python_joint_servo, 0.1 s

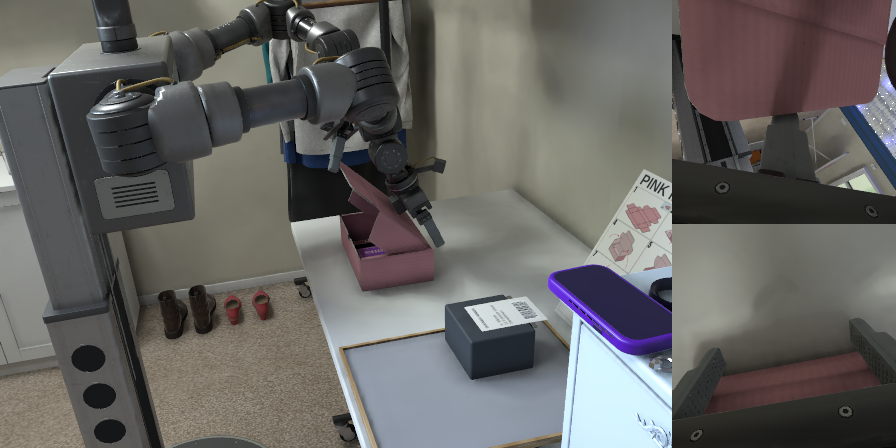R joints 94 -8 -123 74 -57 -12 -2, 618 8 891, 42 -2 -91, -4 -100 0, 110. L joints 105 31 -113 110 -37 35 6, 427 69 1050, -38 -56 -74, 20 -83 52, 0. Torso joints 773. Base. Camera 188 -1186 1491, 17 90 -41, 97 -22 -8
right.servo_j([1.645, -0.147, -2.152, 1.300, -0.998, -0.211, -0.038])
right.gripper.move(0.110)
left.servo_j([1.836, 0.548, -1.968, 1.920, -0.650, 0.618, 0.099])
left.gripper.move(0.000)
torso.move(0.773)
base.move(0.000, 0.000, 0.000)

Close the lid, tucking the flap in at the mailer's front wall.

right.servo_j([1.638, -0.152, -2.155, 1.297, -0.997, -0.219, -0.035])
left.servo_j([1.815, 0.546, -1.977, 1.932, -0.647, 0.578, 0.083])
